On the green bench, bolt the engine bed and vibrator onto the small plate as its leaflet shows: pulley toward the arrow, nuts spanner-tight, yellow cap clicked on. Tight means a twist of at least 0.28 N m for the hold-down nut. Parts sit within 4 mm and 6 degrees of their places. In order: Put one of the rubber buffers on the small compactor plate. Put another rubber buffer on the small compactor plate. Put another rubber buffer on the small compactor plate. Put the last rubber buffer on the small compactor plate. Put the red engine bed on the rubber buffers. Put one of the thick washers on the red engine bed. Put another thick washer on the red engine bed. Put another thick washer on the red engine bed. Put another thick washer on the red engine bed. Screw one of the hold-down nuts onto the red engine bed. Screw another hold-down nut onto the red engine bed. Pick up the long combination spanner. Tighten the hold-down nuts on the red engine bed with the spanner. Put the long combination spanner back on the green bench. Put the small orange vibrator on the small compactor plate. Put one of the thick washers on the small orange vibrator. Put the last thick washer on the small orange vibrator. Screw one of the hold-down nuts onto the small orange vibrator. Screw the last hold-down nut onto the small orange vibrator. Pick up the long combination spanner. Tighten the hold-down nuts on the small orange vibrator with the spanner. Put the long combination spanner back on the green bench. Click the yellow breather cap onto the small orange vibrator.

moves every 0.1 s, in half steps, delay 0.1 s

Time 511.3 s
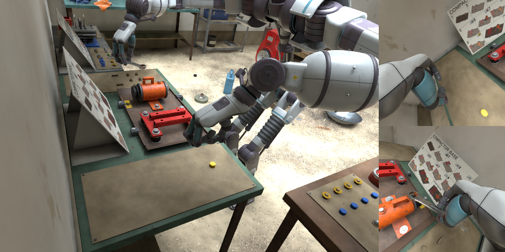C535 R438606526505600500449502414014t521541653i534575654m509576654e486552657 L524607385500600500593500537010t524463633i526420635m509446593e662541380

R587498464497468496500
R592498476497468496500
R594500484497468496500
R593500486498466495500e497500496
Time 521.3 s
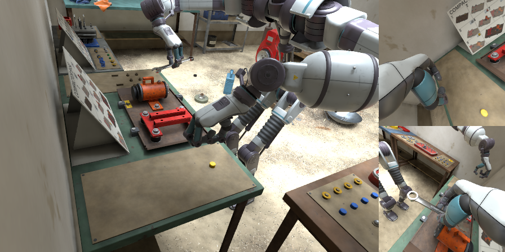C535 R491602528511599509565500424014t521540653i533574654m509575654e482555650 L524608385500600500593500537010t524463633i526420635m509446593e662541380

R438500578505462498500e504492509
R440502579505462498500e502492505
R439502576505464498500e502492505
R441512577505464498500e501498503
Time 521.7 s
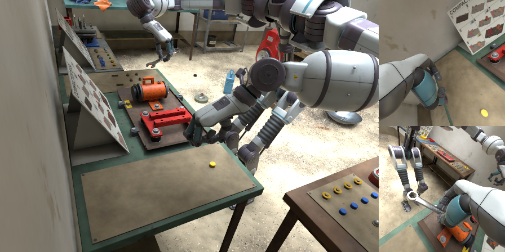C535 R478602545509599513583500444014t521540653i533574654m509575654e484553654 L524607385500600500593501537010t524463633i526420635m509446593e662541380

R444520572505462498500e499500497
R453548559505462498500e495512488
R465572542505464498500e494522483
R482588524505470498500e492530477
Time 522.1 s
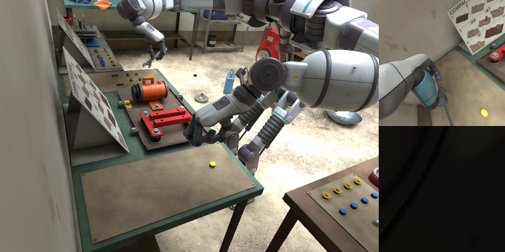C535 R467609559506598516595499468014t521540653i533574654m509575654e484553654 L524607385500600500593501537010t524463633i526420635m509446593e662541380

R492588509503478499500e494530478
R499580502
R502566501502496501500
R502546501
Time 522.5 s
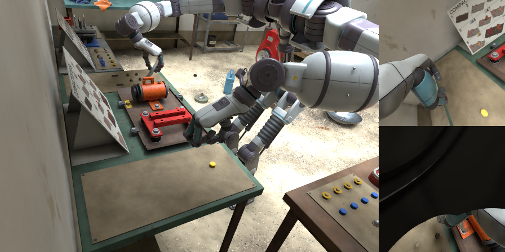C535 R465626561505598518598498481014t521540653i533574654m509575654e483560650 L524607385500600500593500537010t524463633i526420635m509446593e662541380

R500532500
R500522500
R502520501
R500518500
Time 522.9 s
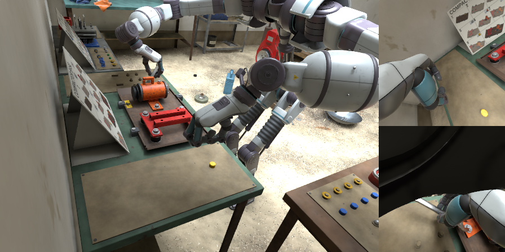C535 R465633561505598519598499481014t521540653i533574654m509575654e483563649 L524607385500600500593500537010t524463633i526420635m509446593e662541380

R500516500
hold
R500502500
R500498500499500502500
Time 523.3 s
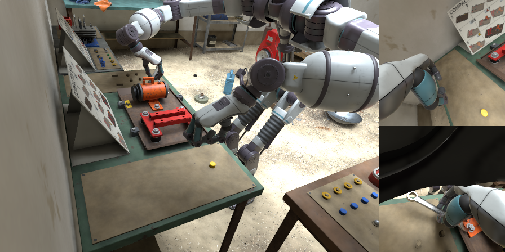C535 R465636561505598519598499481014t521540653i533574654m509575654e483565648 L524607385500600500593500537010t524463633i526420635m509446593e662541380

hold
Re498492499
Re492478498
Re489466496
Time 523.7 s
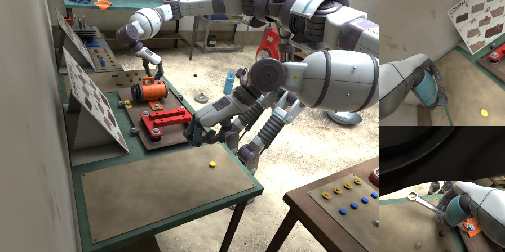C535 R465636561504598519598499481014t521540653i533574654m509575654e483564649 L524607385500600500593501537010t524463633i526420635m509446593e662541380

Re487462495
Re487458495
R500500500e488460493
Re490460494
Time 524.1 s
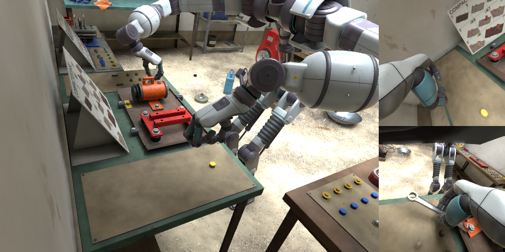C535 R465636561504598519598499481014t521540653i533574654m509575654e481556648 L524608385500600500593500537010t524463633i526420635m509446593e662541380

Re489460491
Ri500491497e489460491
R501498498e490460490
Re492462491
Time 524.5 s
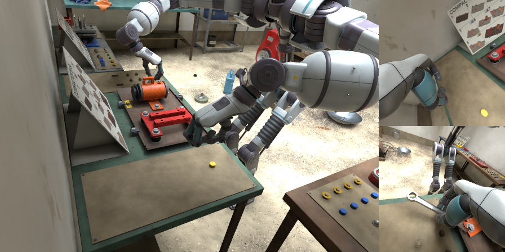C535 R465636561504598519598499481014t521540653i534574654m509575654e478547646 L524607385500600500593500537010t524463633i526420635m509446593e662541380

Re491460488
Re491458488
Re489458482
Re491460483
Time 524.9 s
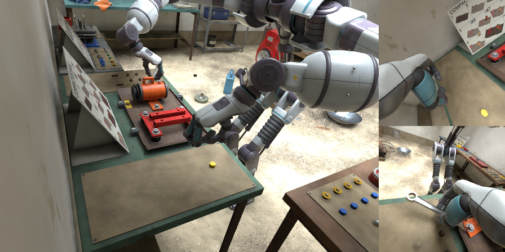C535 R465636561504598519598499481014t521540653i534574654m509575654e476539644 L524608385500600500593500537010t524463633i526420635m509446593e662541380

hold
Re497488494
hold
hold
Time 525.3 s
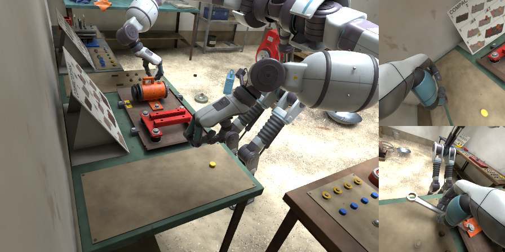C535 R465636561504598519598499481014t521540653i534574654m509575654e475533641 L524608385500600500593500537010t524463633i526420635m509446593e662541380

hold
hold
R501500498500504500500
R500502496502510501500
R499502493503510502500
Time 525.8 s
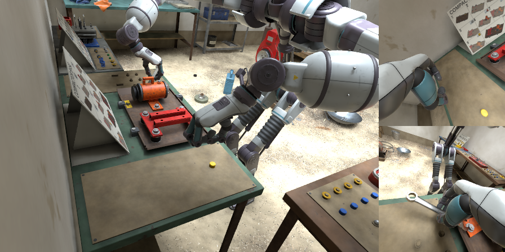C535 R465636561504598519598499480014t521540653i534574654m509575654e475533641 L524607385500600500593500537010t524463633i526420635m509446593e662542380

R500502491502506501500
R501500489
R501500489
R500500491
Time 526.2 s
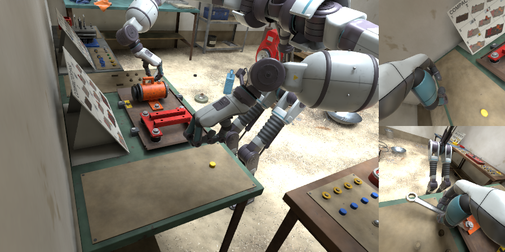C535 R465637559505598520597500475014t521540653i534574654m509575654e475534640 L524607385500600500593500537010t524463633i526420635m509446593e662542380

R503502495
R502500497
R497500496
hold
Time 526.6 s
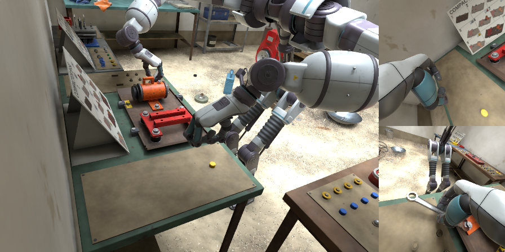C535 R466637558505598520597500475014t521540653i534574654m509575654e474534639 L524607385500600500593500537010t524463633i526420635m509446593e662542380

R502500497
hold
R497498496
R496498495
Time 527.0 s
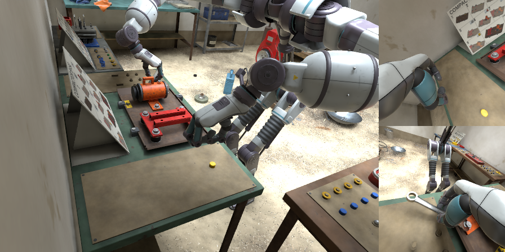C535 R466637557505598520597500475014t521540653i534574654m509575654e474534639 L524607385500600500593500537010t524463633i526420635m509446593e662542380

R501500494
R504500493
R502498492
R500498491
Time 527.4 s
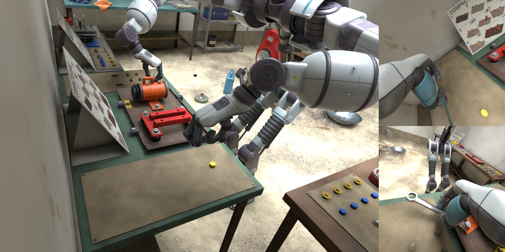C535 R466637556505598520597500475014t521540653i534574654m509575654e474534638 L524607385500600500593500537010t524463633i526420635m509446593e662542380

R499500490
R500500491t503523492
R500500491
Re498494492
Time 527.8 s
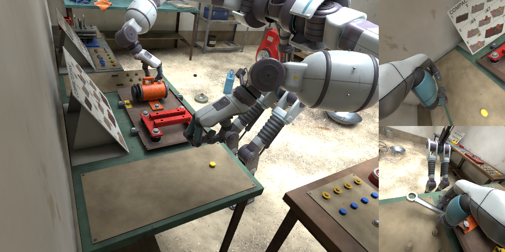C535 R466637554505598520597500475014t521540653i534574654m509575654e473534637 L524607385500600500593500537010t524463633i526420635m509446593e662542380

hold
hold
hold
hold
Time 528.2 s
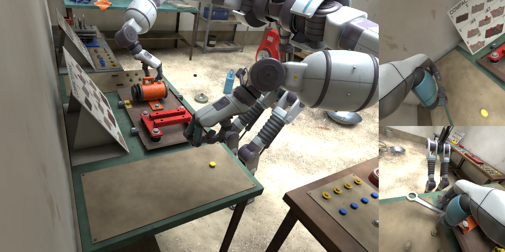C535 R466638553505598520597500475014t521540653i535574654m509575654e473534636 L524608385500600500593500537010t524463633i526420635m509446593e662541380

R511498497500514500500
R523498492500528500500
R526498491500534500500
R526498490500536500500e513498530
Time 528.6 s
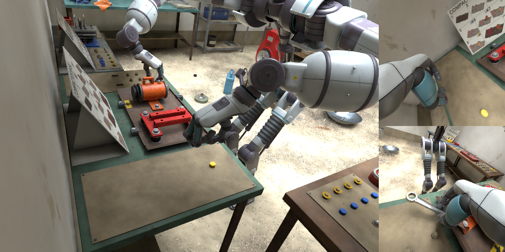C535 R468637553507598520594501466014t521540653i535574654m509575654e474534638 L524608385500600500593500537010t524463633i526420635m509446593e662541380

R527498488498534499500e515496534
R526496487498532499500e515500531
R521496487498528499500e513500526
R519498487498522499500
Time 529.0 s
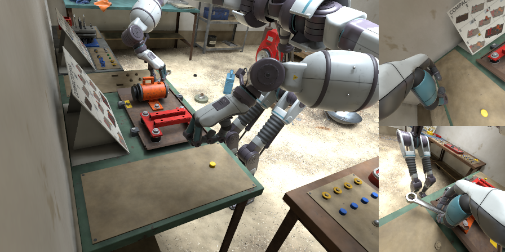C535 R473637550511598518582501443014t521540653i534573654m509575654e477534645 L524607385500600500593501537010t524463633i526420635m509446593e662541380

R512498491498512499500
R507500495
Rt505523492
hold
